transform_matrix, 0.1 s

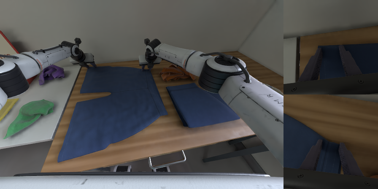R 751 -34 802, 54 10 -84, 17 -99 0, 44. L 785 389 802, 60 11 -79, 18 -98 0, 44. Base. Head 0 50. Camera 147 0 1223, 64 0 -77, 0 -100 0
right matrix: 0.827 0.172 0.535 0.751 0.142 -0.985 0.097 -0.034 0.544 -0.004 -0.839 0.802; gripper: 0.044
left matrix: 0.775 0.181 0.605 0.785 0.143 -0.983 0.111 0.389 0.615 0.000 -0.788 0.802; gripper: 0.044
base: 0.000 0.000 0.000
head: 0.001 0.871

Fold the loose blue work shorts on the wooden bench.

right matrix: 0.827 0.172 0.535 0.751 0.142 -0.985 0.097 -0.034 0.544 -0.005 -0.839 0.800
left matrix: 0.775 0.182 0.605 0.785 0.143 -0.983 0.111 0.389 0.615 0.000 -0.788 0.800
